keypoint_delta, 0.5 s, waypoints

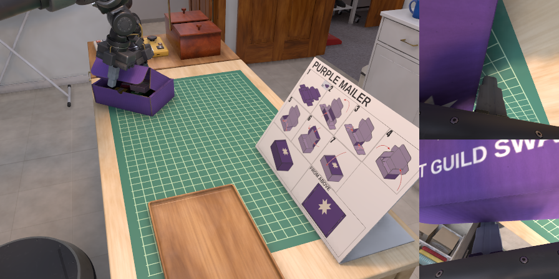R -316 506 1027, -29 96 -2, 88 26 -40, 0. L -230 583 1207, 28 95 -12, 40 0 91, 0. Base. Camera 624, 0 58 81, 100 0 0

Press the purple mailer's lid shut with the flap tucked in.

R494519508535507535536504535 L500501500502500504498500496 B500500500
